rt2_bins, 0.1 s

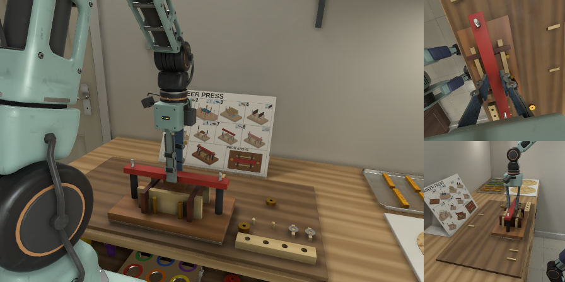R 430 -8 144, 0 0 -100, 100 0 0, 31. Base. Camera -159 -254 466, 91 23 -35, 26 -97 3

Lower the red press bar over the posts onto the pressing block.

0 128 128 128 128 128 128 177 128 128 128
